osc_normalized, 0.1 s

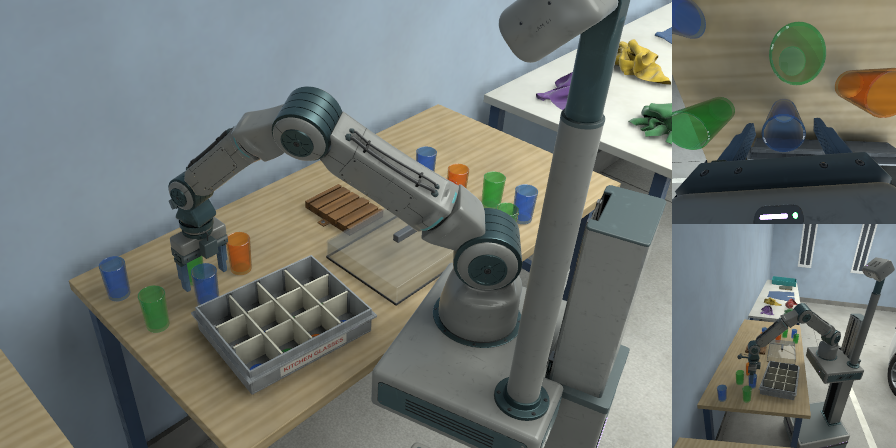R 634 109 79, 0 0 -100, -28 -96 0, 84. Base. Camera -216 977 1076, 41 -69 -59, -86 -51 -1

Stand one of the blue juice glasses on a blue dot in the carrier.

[0.000, 0.000, 0.000, 0.000, 0.000, 0.000, 0.10, 0.000, 0.000, 0.000]
